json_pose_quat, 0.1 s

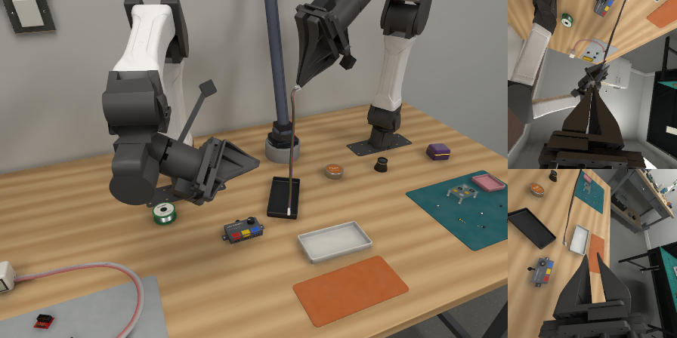R 305 -216 216, 24 83 -50, 71 21 68, 17. L 227 -82 317, 17 -78 -61, 97 25 -4, 3. Camera 768 -393 552, -76 30 -58, 37 93 0
{"right": {"position": [0.305, -0.216, 0.216], "rotation": [0.097, -0.397, -0.771, -0.489], "gripper": 0.017}, "left": {"position": [0.227, -0.082, 0.317], "rotation": [0.339, 0.542, 0.714, -0.286], "gripper": 0.003}}

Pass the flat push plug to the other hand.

{"left": {"position": [0.218, -0.078, 0.318], "rotation": [0.327, 0.595, 0.684, -0.267], "gripper": 0.001}}
